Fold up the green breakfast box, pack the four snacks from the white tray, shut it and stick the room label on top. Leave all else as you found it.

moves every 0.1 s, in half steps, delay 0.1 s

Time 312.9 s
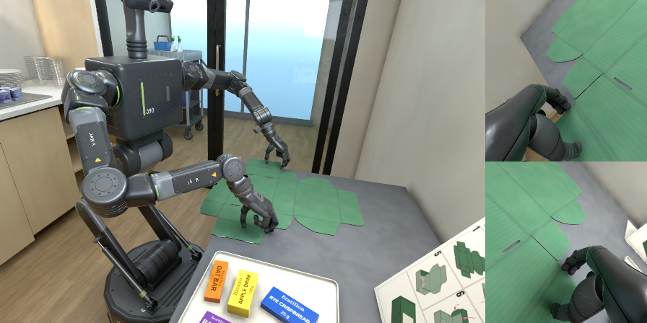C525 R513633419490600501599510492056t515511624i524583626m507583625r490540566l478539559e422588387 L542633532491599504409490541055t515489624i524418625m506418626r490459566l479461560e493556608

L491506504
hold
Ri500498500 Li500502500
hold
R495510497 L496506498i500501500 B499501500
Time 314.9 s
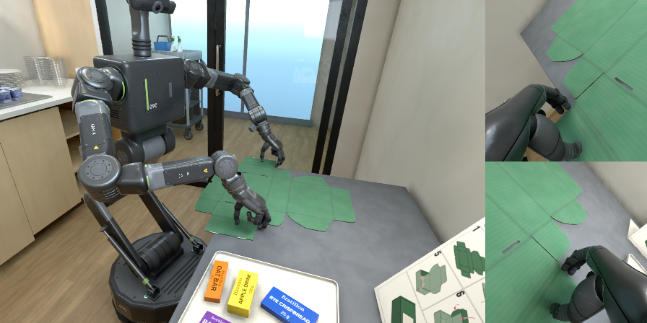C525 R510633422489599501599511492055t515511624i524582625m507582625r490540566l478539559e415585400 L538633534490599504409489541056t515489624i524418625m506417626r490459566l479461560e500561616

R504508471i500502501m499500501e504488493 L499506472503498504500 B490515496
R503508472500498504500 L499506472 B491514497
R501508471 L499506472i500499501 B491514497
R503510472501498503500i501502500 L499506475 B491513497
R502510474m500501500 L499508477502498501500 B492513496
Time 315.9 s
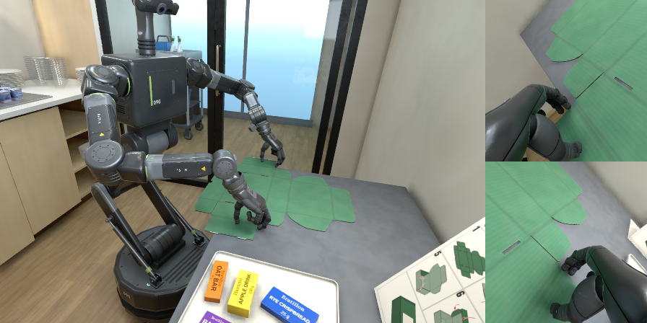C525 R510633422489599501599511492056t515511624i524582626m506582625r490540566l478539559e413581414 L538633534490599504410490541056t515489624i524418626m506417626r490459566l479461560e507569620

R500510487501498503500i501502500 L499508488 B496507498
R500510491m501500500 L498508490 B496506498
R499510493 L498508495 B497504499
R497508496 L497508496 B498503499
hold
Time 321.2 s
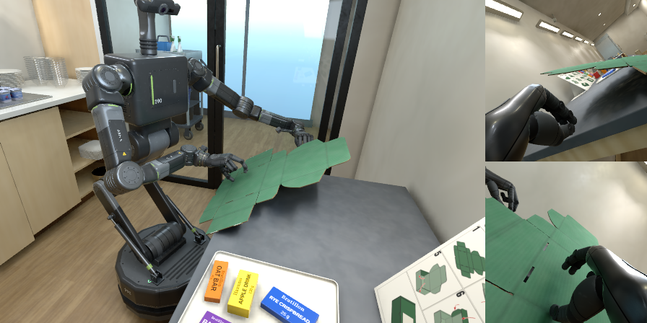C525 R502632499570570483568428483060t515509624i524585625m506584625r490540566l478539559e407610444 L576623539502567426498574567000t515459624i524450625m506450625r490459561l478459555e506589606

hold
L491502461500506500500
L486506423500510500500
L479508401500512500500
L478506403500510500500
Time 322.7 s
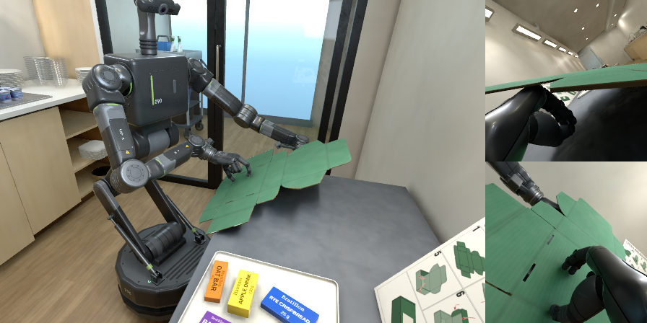C525 R504632497545588488586453478059t515509624i524584625m506584625r490540566l478539559e415607444 L562626491489567427510574566000t515459624i524450625m506451625r490459561l478459555e509592578

R510502498510500541500
R510506498510500541500m501501501
R511512497510498541500
R509518496509498543500i500499501m501501501 L500498500
R509522496509500543500t500505500i500497500m500498500r500500499
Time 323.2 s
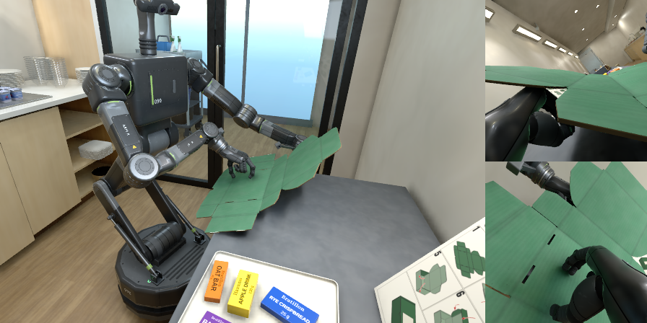C525 R505632497518598496595482476058t515510624i523583625m506583625r490540566l478539559e422603445 L561626491489567426510575566000t515459624i524450625m506451625r490459561l478459555e509592578

R510522498509500539500t501511500i500494500m500495500r500500497l501501498
R508520497507500531500t501521497i500489499m500490498l501501497
R504516497504500522500t502522496i500487499m500489498r500500497
R498516499t502527493i499482498m500485497r500500497l500500498e512492504
R496516498t499491502i501501501m500502502r500500503l500499503 L496496500
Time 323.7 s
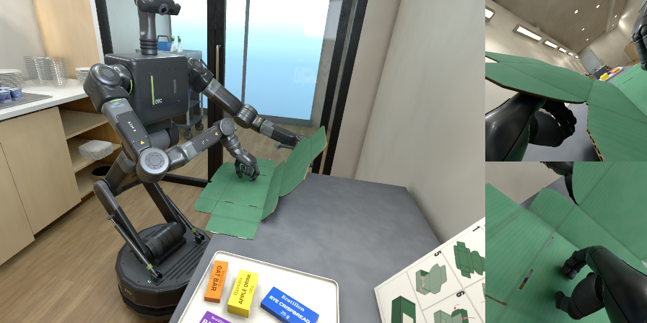C525 R508633497494600502597507475017t517536620i523569623m506569622r490540562l479540556e431598448 L562626491489567426510575566000t515459624i524450625m506451625r490459561l478459555e509592578

R497516496i501505502m500505503r500499503l500499503 L489494499503500499500
R500514496t498485504i501508503m500504502r500500502l500500502 L480492499503502499500
R502514496499500502500i502509504m501504503r500500501l500500501 L474490498503504499500
R503516495t500503500i501507503m501502502 L474490498
R503516495500500500500t500505500i501506502 L473492500503502499500
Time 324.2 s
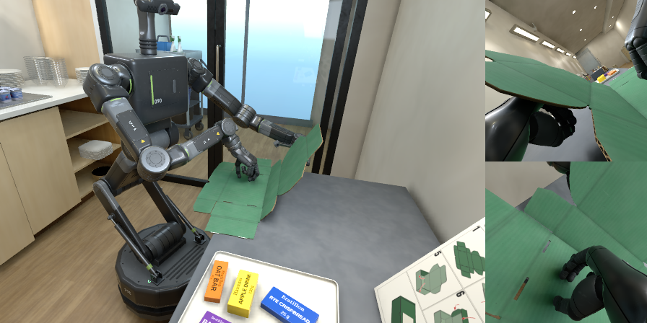C525 R509633497494600502597507476027t515523624i523562623m506567623r490540566l479539559e432598448 L557625491487568427511574567000t515459624i524450625m506450625r490459561l478459555e507594582

R505516496t501511498i501503501m500500501r500500499l500501499 L473492500503502499500
R503516495498502499500t502519495i500499500m500496499r500500497l501500497 L474490498503504499500
R505516496t503528491i500495499m500492498l501501497 L476490499
R503516495497500496500t503527489i499493498m499490497r500500497 L476490499504502497500
R500514496497500496500t502517493i499494499m499492498r500500497l501500498 L474488498
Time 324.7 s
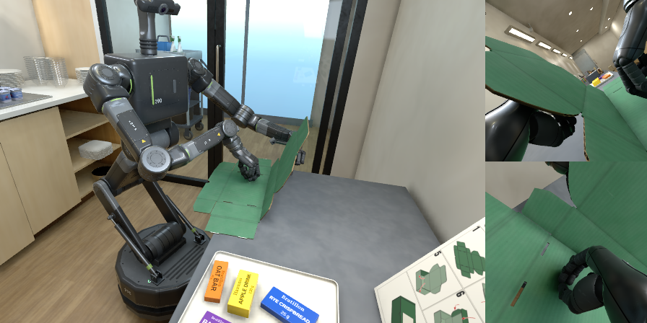C525 R511634496495600501597505476000t516547618i522555621m506557621r490540563l479540556e432598448 L551623492485569429513572568000t515459624i524450625m506451625r490459561l478459555e505596589

R500512496498500495500i499495500m500494499r500500497l500500498 L473486500e497498528
R504512493497502492500t502511496i500496500m500497500r500500497l500500498 L473484500501502498500
R508512493497502489500t503513495i500496500m500496500r500500497l500500498 L475484501503502499500
R511512492496500487500t500492505i502507504m501503504r500500506l500499505 L478486500
R508514493493500483500t500494505i501505504m501502504 L478486500503500499500
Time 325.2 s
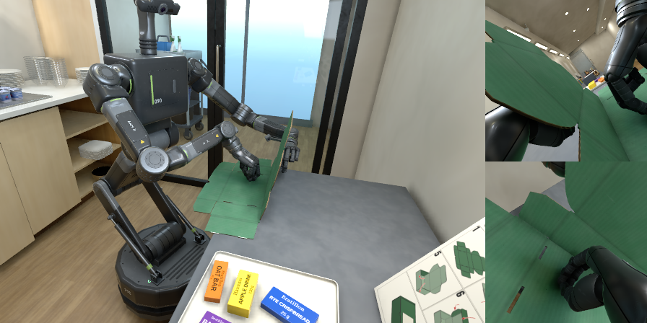C525 R513634496504600500597496476000t515545621i523554623m506554623r491540560l479539555e430599447 L545620492485571431514571569000t515459624i524450625m506451625r490459561l478459555e505595594

R505516494493502478500i501503503m501500503l500500505 L478486500
R498520495491502473500t500500502i500497501m500497501 L476486499503502499500
R494524495491502466500t500502501i500495500m500495500 L478488500
R494526495488502462500i500494500e456528493 L478490500504500497500
R495528493488502462500t501507498i499496499m499496498 L477494501505500498500
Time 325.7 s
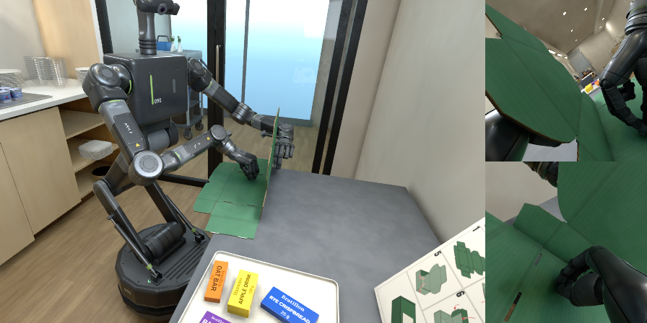C525 R514633496527596494593473476000t515544624i524554626m507553626r490540566l479539560e426602446 L539617493485572432515570570000t515459624i524450625m506451625r490459561l478459555e504595598

R494528495490500463500t502518492i498490496m499489494r500500498l500500498 L476496503507500499500
R494526495491500461500t504528486i496485493m498484491r500500497l501500497 L476494503507498499500
R496524495489500460500t504527485i496484492m498483490 L476494503505498498500t502486495i498507498m499506497
R495520497488502462500t503525486r500500497l501501497e468522510 L476496503505500498500t503475488i497512494m499511493r500500499l500500499
R494520499490502463500t502519490i497487494m497486493r500500497e474518511 L476498503507500499500t504470485i496515493m499514492r500499498l500500498
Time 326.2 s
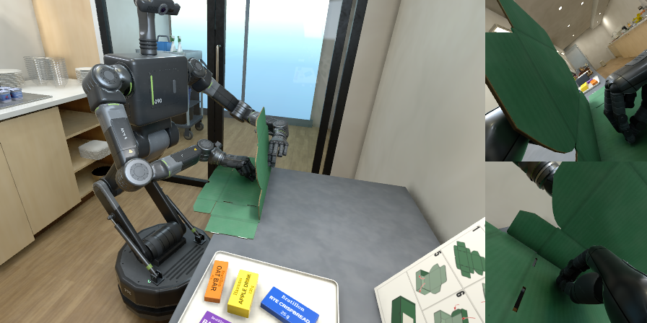C525 R514634496560579485576438480000t516551622i525553625m507553625r491540563l479539556e414609447 L533616494486575436516566574000t515456623i524451625m504452624r490459560l478459555e503593605

R495518497491500466500t502514493i497490496m498488494l500500498 L478502504507500499500i495514493r500499497l500499498
R495516497493498478500t501508496i497493497m498491496r499501498l500500498 L478504504507498499500t504477487i495513493m501509494l500499498
R496514498497500492500t500503499i498495498m498493497l500501499 L476508503507498499500r499499498l500499498
Rt500500501i498496499m499494498r499501500l500501500 L478508504508498497500r499499498
R499510497r500501501l500500502 L479508505510498498500t503478488e504484518
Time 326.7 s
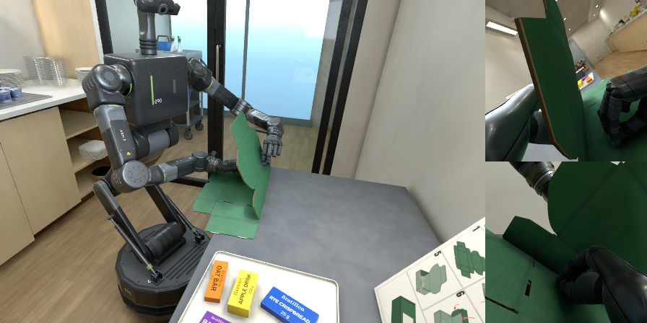C525 R514635495572566481564425483000t516551622i525555626m507554626r490541560l479541554e411611449 L527617495488580441516561578000t516451621i524451625m505454623r490457557l478458551e503591609

Ri498494498m499494497r500500502 L479510505510498498500e504482518
Rt500500499i498493497m499493496 L479510505507498499500t502485492i496511495m500506496r500499498l500499498e503486515
Rt500501499i498492497 L487506502504498500500t500494496i498506498m499502499
Rt500503498i498492497m500492496 Lt498502499i499502499m499498501r500499498l500499498
R499510497t499500500i498494498m500494497 Lt497505501i499501500m498496503r500499500l501500500
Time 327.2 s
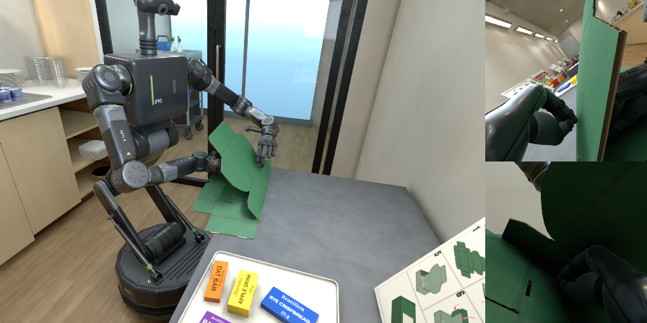C525 R514635495572567481564425483000t516551622i525555626m506553626r490541562l478540556e411611449 L524619497490583444514556581000t516453621i525450625m505455622r490456554l477457549e504588612

L499500497t498505501r500501502l501502503
Lr500502504l501502504
Rt500501500 Lr500502504l501502504
Rt500502500i498493498m500493497 Lm500496502r500501503
Rt500503499 Lt499504500i501500500
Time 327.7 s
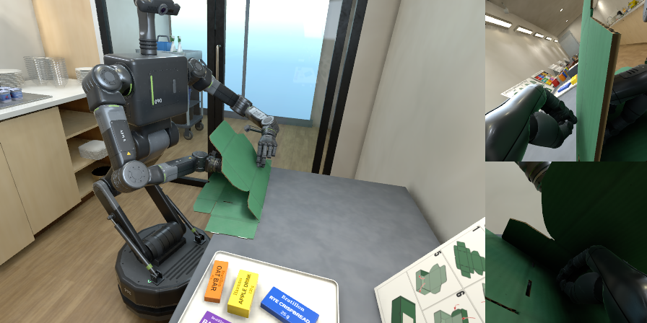C525 R514635495572567481564425483000t516551622i525556626m506554626r490541562l478540556e411611449 L524619497490583445515556581000t516455621i525450626m505454624r490458559l479460554e504588612

Rt500504498i498492497m499492496 L506498497r500500501l500500501
Rt500505498i498491497m499491496r500500499 L544492489490502502500m499496502
Rt499499500i498494498m499494497 L586486482478504502500i499500500
Rr500501500 L609502482478502504500
R499510497501498503500r500500501 L612524488483498502500t499498499i498503499m500501499r500500501l501500501
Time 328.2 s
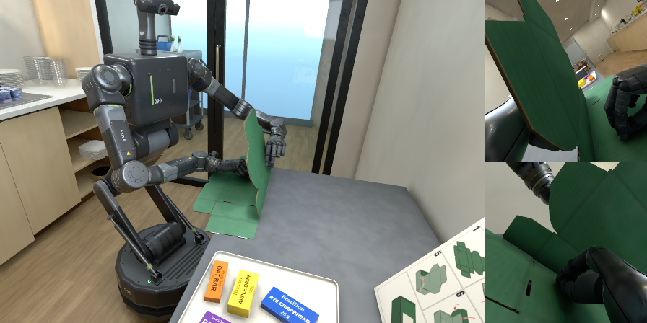C525 R514635495572567481564425483000t516551622i525555626m506553626r490541561l478540556e411611449 L538617494487576436515565574000t515458621i525449626m504450625r490458560l478460554e504593602

R502508496503498515500 L607534506487492502500t500496500i499504499m500502499
R503506495505498530500 L599530527493486501500t500495499m501503498e513496453
R505506496507496538500 L580520555497480501500t500501501i500501500m501500500r500500498l500500499e506490501
R505508496507496538500 L560510581501478498500r500500499e495492545
R503508495507496538500m500494498l500500501 L541502603503476499500i499501500e482496578
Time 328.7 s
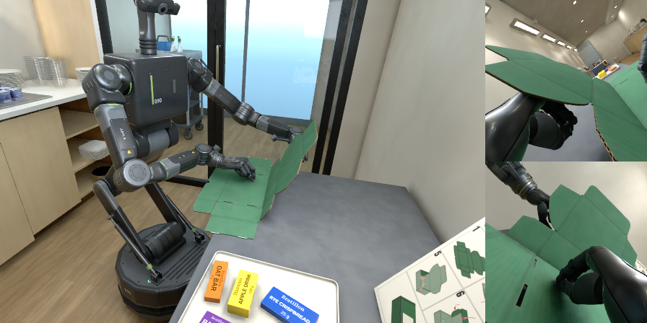C525 R514634495556581487579442482000t516550622i524555626m506553625r490541562l478540556e415608446 L561624504495571430505570571000t515458622i525450626m505450625r490458560l478460554e506593596

R502510496507496539500 L531496609504474500500e474492590
R502512496508496540500 L528494611506474501500e469486590
R502512496508496540500t500501500 L518492604507474499500l501500501e468480587
R502514496508496540500t500503500i498493498 L482480583511476501500t499505502i501493502m500495501r500501502
R499512497507494538500t500503499i498494498l501500499 L441468557516478504500t499516502i501485501m500484501r500502503l500501504
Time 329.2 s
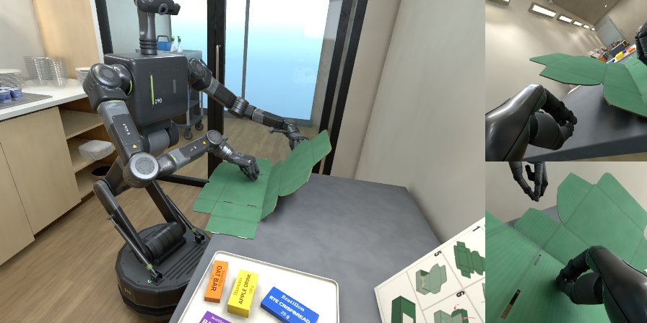C525 R515633495528596494594472482000t516549622i524555626m506553625r490541562l478540557e424601444 L566622531510576435488566575000t515459622i525448626m505449625r490459561l479460555e498589620

R499494497505486534500t499490502i500505500m500506501r500500501l501500500 L415460542520480506500t499522502i500479500m500482501r500501505l500501504
R497474496503478529500t499470505i503524502m501524503r500500502l500500501 L413458538518480505500t500518501i499484500m501481500l500501504
R501458485501472519500t499455503i501534501m501541500r500499503l500499503 L415458537518482505500i499489499r500500502e476372585
R502456474502470510500t500462500i500530499m500533499r500500502 L419462535516482504500m501494499r500500501e484356566
R504458466503468508500t500475497i498519497m499520497r500500502 L444474521512488504500t501500500m501499499
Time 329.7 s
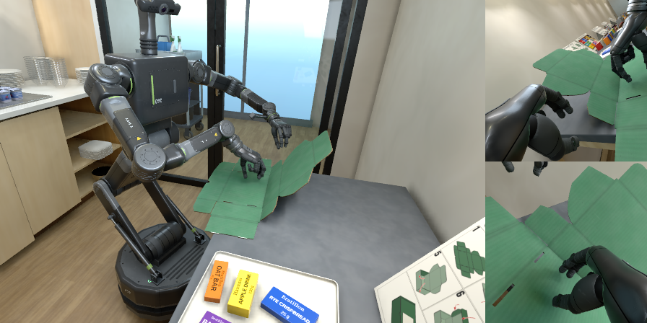C525 R515627493507600499600493501064t515509626i525587627m507590627r490540565l478539559e430591438 L546612543517585451471552580040t514481624i524427626m506426626r490460566l479461560e489560645

R505460464501468507500 L473490504
R508470472500476504500
hold
hold
hold
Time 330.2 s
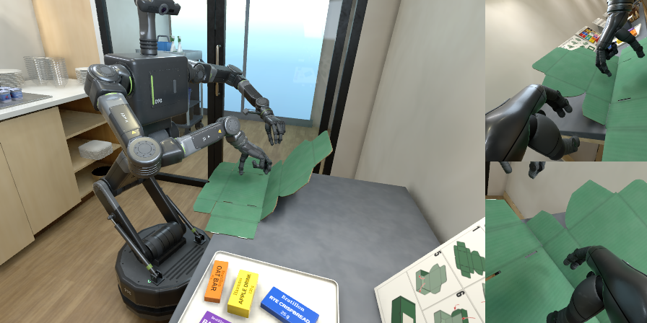C525 R516622488503600500599497517084t515498624i524596625m506597625r490540566l478539559e430585432 L543611543517587453469550581040t515480624i524426626m506426625r490460566l479461560e489554646

hold
L498498499 B498495507
B493485523
B488472541
B484461555
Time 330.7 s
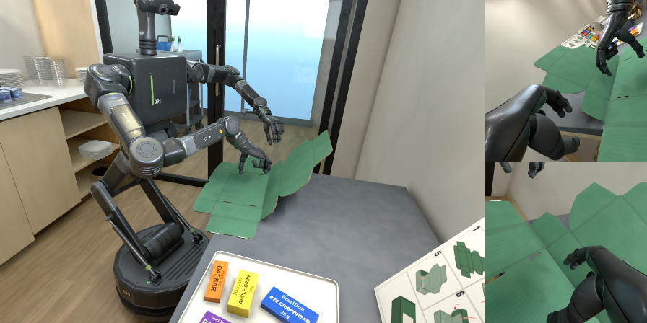C525 R515622490503600500598497521084t515498624i524596625m506597625r490540566l478539559e431585431 L540612547519587454466550580040t515480624i524426626m506426625r490460566l479461560e484554647

B482454564
B482452567
B483455564
B486464552
B490475537
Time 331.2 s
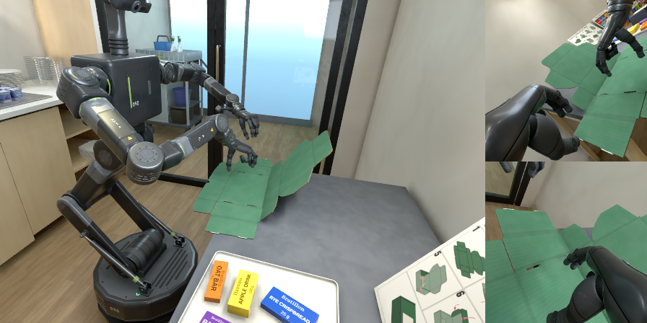C525 R501621499504600502590496543084t515498624i524596625m506597625r490540566l478539559e435585422 L511611560530587460448550569040t515480624i524426626m506426625r490460566l479461560e432555644

B495487518
hold
hold
hold
hold
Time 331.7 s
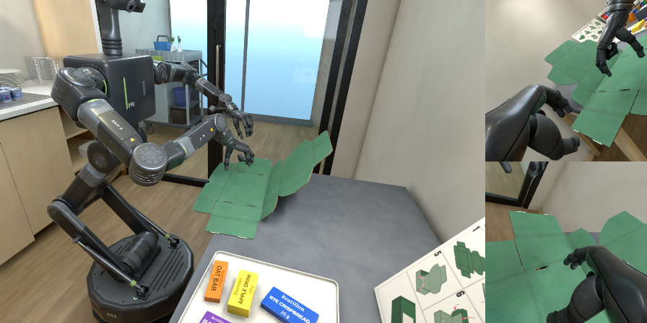C525 R501622501503600501589497546084t515498624i524596625m506597625r490540566l478539559e436585421 L509612562531587461446550568040t515480624i524426626m506426625r490460566l479461560e426555643

hold
hold
hold
hold
R508502475500486500500 L482500461495504497500
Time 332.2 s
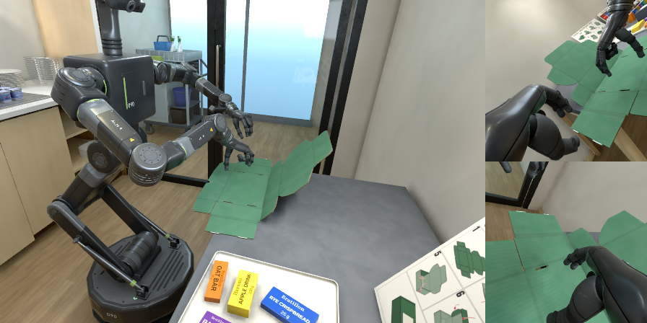C525 R500622500503600501589496546084t515498624i524596625m506597625r490540566l478539559e436585421 L509611561531587461446550568040t515480624i524426626m506426625r490460566l479461560e426554643

R518508448500474500500 L462502422490508493500
R524510432500468500500 L451500400488508489500
R523510433500468500500 L452500401488508489500
R524508436500466500500 L453502404487510491500
R523508438499466502500 L455502404487510491500
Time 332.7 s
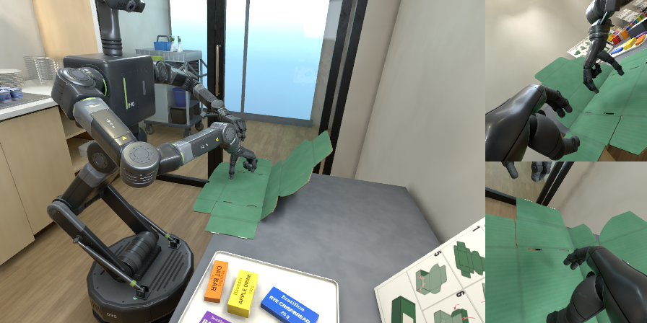C525 R506624485502600502573497568084t515498624i524596625m506597625r490540566l478539559e433580412 L498612539534580450455561566040t515480624i524426626m506426625r490460566l479461560e428566640

R523510438499468502500 L455502404488508492500
R523510438500468500500 L453502404488508492500
R522510437500466500500 L448506405488508492500
R520512440500468500500 L443512410490508493500
R513520462500480500500 L436520419e512560459
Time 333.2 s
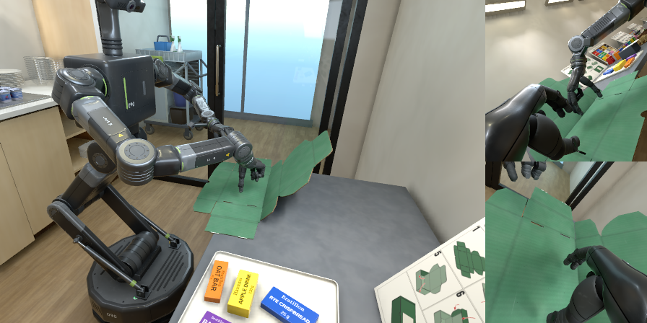C525 R512628470501600502550498586084t515498624i524596625m506597625r490540566l478539559e433578410 L485614515535572440464570562040t515480624i524426626m506426625r490460566l479461560e435580631

R503530486 L431530428e506558458
R497536501 L429540436e497560458
R497534501 L437550440e489564456
R498520499 L460570456e470568457
L489586469e453568460
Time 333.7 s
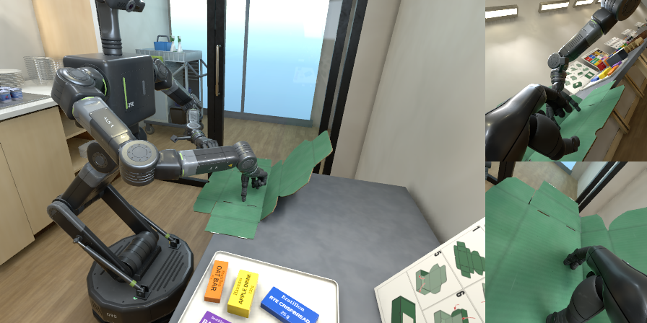C525 R513633468501600501548498588086t515496624i524596625m506597625r490540566l478539559e434580412 L469626499535571439465571562040t515480624i524426626m506426625r490460566l479461560e433596620

Rt500502501 L525572473e472554458
L551540470e508532459
Rm500499501 L549488476e547494479
Rt500503501 L530446486e567462501
L522426493500500500500e571448510
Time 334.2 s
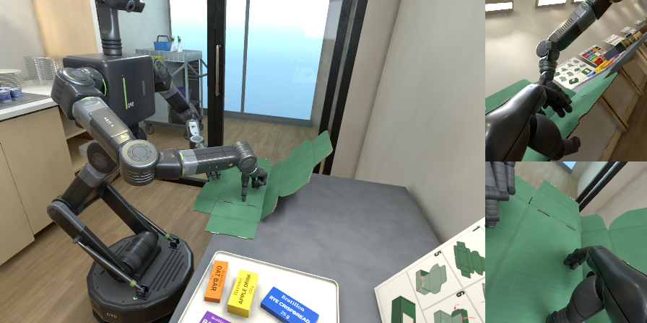C525 R513633468501600501548498588085t515496624i524596625m506597625r490540566l478539559e434580412 L477631493535571439465571562043t516484625i524426626m506426625r490460566l479461560e436601613

Rm501499501 L529426492e569448506
Rt501503500 L544432489
Rt501504500 L559444486t499494499
Ri500499500m501498500 L571462485t498493499
Rt500508502i499496501m500496500r500500498l500500498 L578480484t497490499
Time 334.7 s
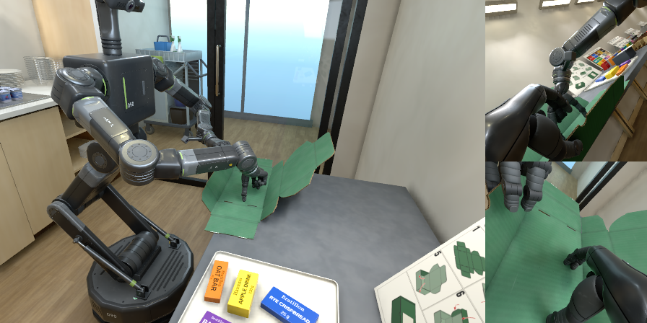C525 R513633468502600501548498588085t515496624i524596625m506597625r490540566l478539559e434580412 L488617491535571439465570562046t517487625i524426626m506426625r490460566l479461560e451590612

Rt500507501i499498500r500500497l501500497 L578500484t497489499
Rt503505501m500499500r500500497 L572514483t498488499
Rt503504501i500501500r500500497l501501498 L547514488t498488499
Ri500502500m501501500r500501498l500501499 L521506495t497490499
Rt504502500r500501500
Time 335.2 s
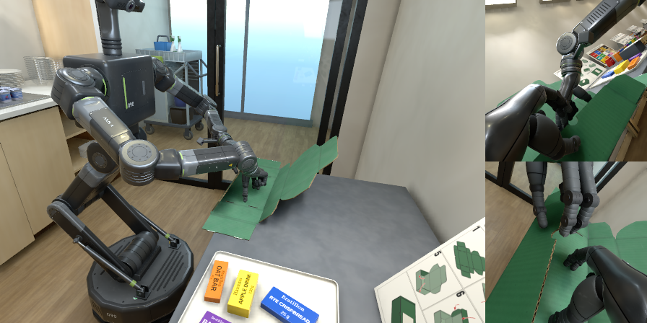C525 R513633468501600501548499588082t511497624i523594626m505594625r490540562l479540556e434580412 L502619488534571439465570562037t516478624i524426626m506426625r490460566l479461560e456589606

Rl500500501 L497496501t496495499
Rr500500502 L468486506t496497499
Rt504502501l500499502 L434480515t496499500
Rm501502501 L416486524t498500500
Rr500500501 L417496534t500497500i500504499m500502500
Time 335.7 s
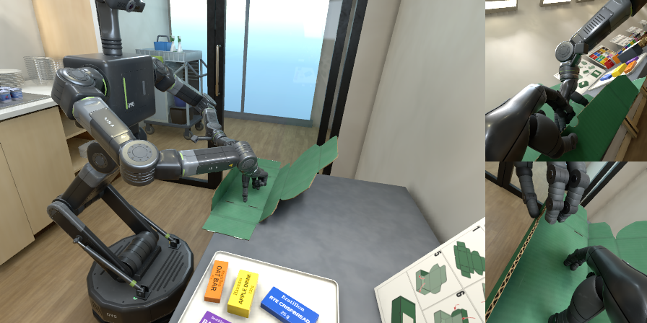C525 R513633468501600501548498588083t511496624i523595626m506594625r490541564l479539558e434580412 L491616490535571439465571562035t513476624i524426626m506426625r490460566l479461560e453588611

L435492552t502501500i500506499m500505500
Ri500501500 L457480570
L488474584502500501500t501503500i500504500m500505500
Rr500500501l500500501 L509474590504500502500i500503500m500505500
L522476592504500502500i500503500m500505500
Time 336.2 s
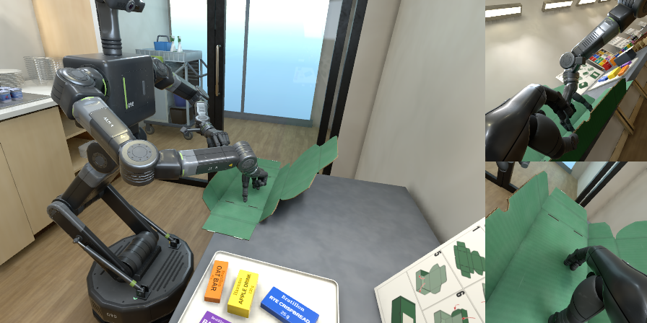C525 R513633468502600501548498588083t511497624i523596626m506594625r490541564l478539558e434580412 L482613507535571440465570562029t515477624i524432625m506432625r490460566l479461560e444582624

L521478585503502504500t500501500i500504500m500505500
L518482570503502504500m500505500
L513486552504500502500i500504500m500505500
L511488540i500504500m500505500
L510488537502500501500i500504500m500505500
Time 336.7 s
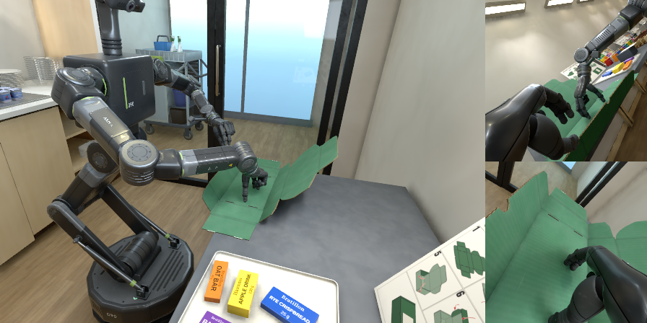C525 R513633468502600501548498588084t511496624i523596626m506594625r490541565l478539559e434580412 L487608525533574441464568564024t514478624i524438625m506440625r490460566l479461560e432570637

L508492529i500504500m500505500
L505496516i500504500m500505500
Li500504500m500505500
Li499504500m500504500
Li499504500
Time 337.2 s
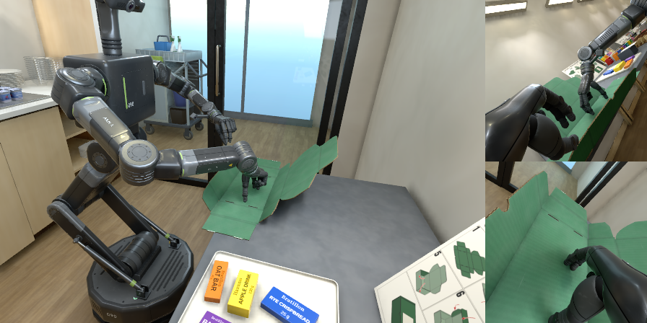C525 R513633468502600501548498588084t511496624i523596626m506594625r490541565l478539559e434580412 L488607530533574442463567564016t514478624i524445625m506449625r490460566l479461560e424573639

Li500504500
Lt501494500i500501500m500502499
L502498496t502483497i499505497m499507496r500500498l500499498
Lt500494500i500502500m500499500r500500501l501500500
Lt500496501m500497501r500500501
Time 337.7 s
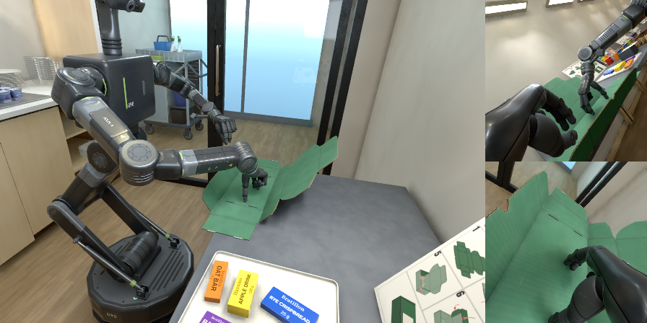C525 R513633468502600501548498588084t511496624i523596626m506594625r490541565l478539559e434580412 L488607530533574442463567564000t516467623i523450624m506453623r490460565l479461559e425572638

Lt499499502r500500501l500500501
Lt500496501m500499501
L509500500t500494500
L550502508502504501500t500493500
L591504516504508502500t500494500
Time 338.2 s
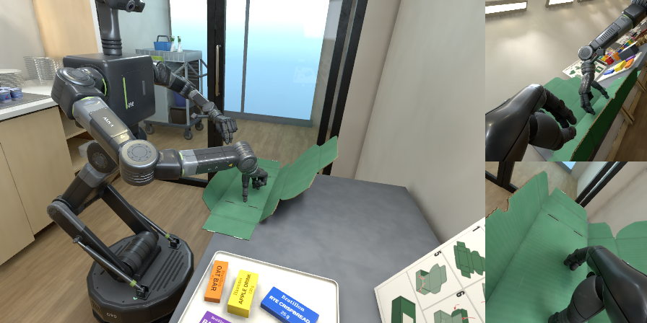C525 R513633468502600501548498588084t511497624i523596626m506594625r490541565l478539559e434580412 L492607531532574442464567565000t515462625i524450625m506449625r490460566l478461560e424576637

L613502521504508502500t500494500e537568451
L615502521504508502500t501488495i498506498m499506497r500500499l500500499e554550449
L614502523504508502500t502478490i497511495m499511494r500500497l501500497e564538446
L612504518502508501500t502479490e570532439
L609514498t502486494i498507497m499506496r500500497l501499497e577528430
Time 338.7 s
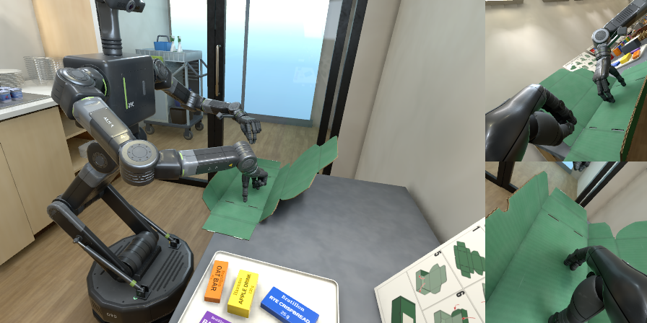C525 R513633468502600501548498588084t511496624i523596626m506594625r490541565l478539559e434580412 L518609536527576441468565569000t515456623i524451625m507451625r490460564l479461558e434588626

L606524478t500496498i498502499m499502499r500500497l501500497
L605530467503500499500t500500499i499500500m499500500r500500497l500500498
L602532468r500500497l500500498
L596544471r500499498
L584556478l500499499
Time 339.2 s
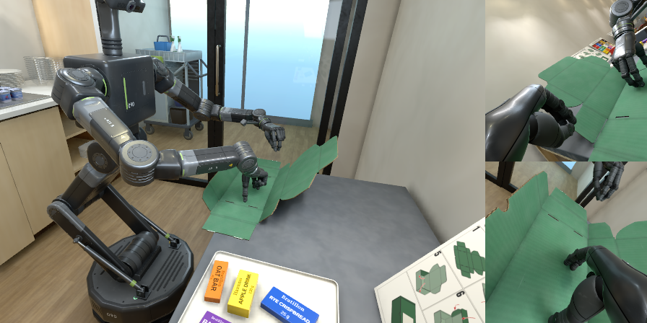C525 R513633468502600501548498588084t512496624i523596626m506594625r490541565l478539559e434580412 L546616530526576441470565570000t515459623i524450625m506451625r490460560l479460554e454594604

L562558480r500499500l500499500
L545556483l500500501
L534552477503500499500r499499501
L517538450502502501500t500497500
L498520427502506501500i499502500m501501500
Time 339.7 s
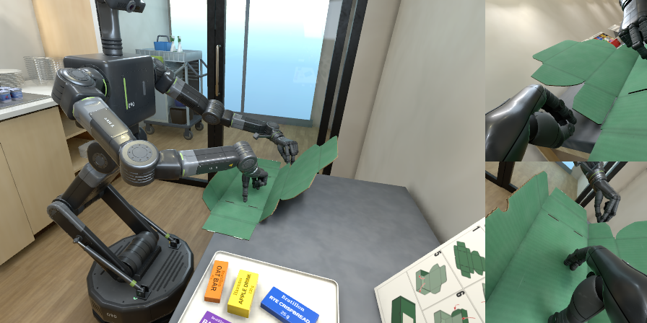C525 R513633468502600501548498588084t512496624i523596626m507594625r490541565l478539559e434580412 L560630522525576440470565570000t515459623i524450625m505451625r490459560l478460555e470588576

L475494449502506501500
L459470488501506498500e465534554
L446458508503508499500i500502499e458530580
L439450495508514502500
L436456476513510505500
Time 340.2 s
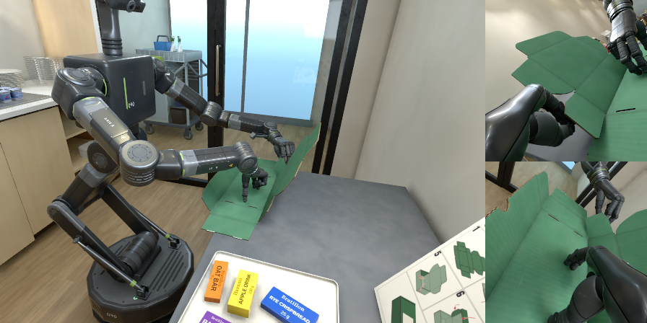C525 R513633468502600501548498588084t512496624i523596626m506594625r490541565l478539559e434580412 L549624516520578441476562574000t515459624i524450625m507451625r490458560l478460555e464593586

L436464458517494507500
L444478448516480508500
L457486448512470506500
L472496454509466505500
L479500458504466505500m499501499
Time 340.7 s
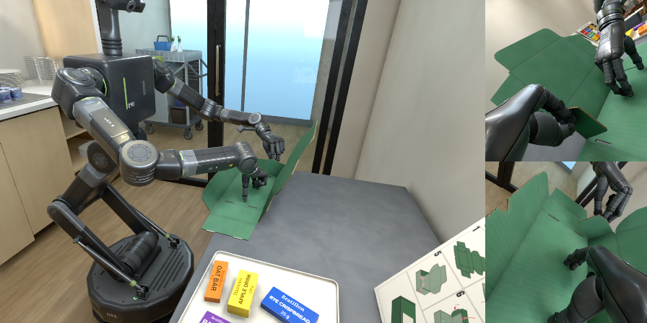C525 R513633468502600501548498588084t512496624i523596626m506594625r490541565l478539559e434580412 L537620505524586456459550576000t515459624i524450625m507451625r490458560l478460555e461591598

L485500460504468505500
L489502460504466505500
L493504461506462505500
L499510463506458505500
L506510467508458506500
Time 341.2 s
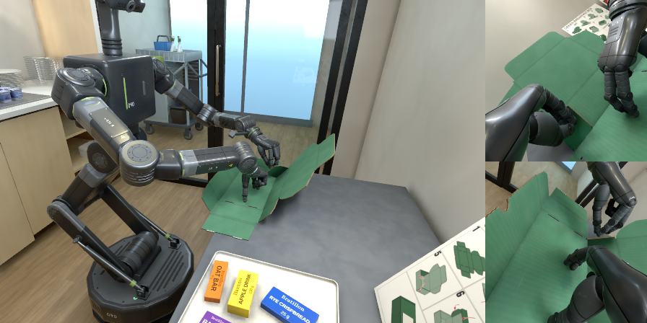C525 R513633468502600501548498588084t512496624i523596626m506594625r490541565l478539559e434580412 L535621497531589467438546564000t515459624i524450625m506451625r490458560l478460555e458597592

L511516465507458508500
L517520464508460511500
L513518471506470510500
hold
L491480509502500501500
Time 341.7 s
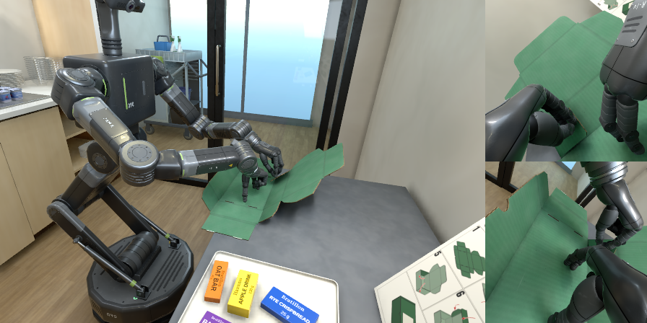C525 R513633468501600501548498588084t512496624i523596626m506595625r490541565l478539559e434580412 L538624489533593481419538544000t515459624i524450625m506451625r490458560l478460555e454607570

L477444522501508498500
L466432530499520497500
L464446531498532499500
L474468525498528499500
hold
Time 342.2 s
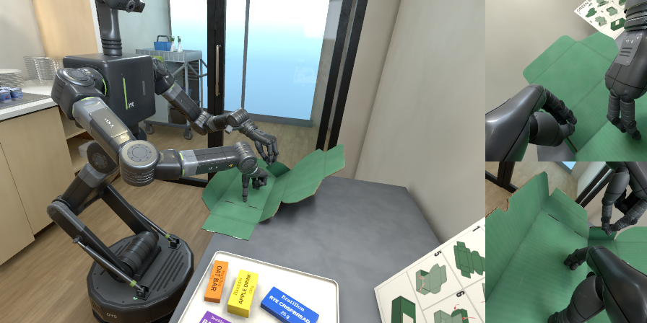C525 R513633468502600501548498588084t512496624i523596626m506595625r490541565l478539559e434580412 L531613494531592476427539556000t515458624i524450625m506451625r490458560l478460555e456604579

L497496501
hold
hold
L486482513498516499500
L471466525496532498500
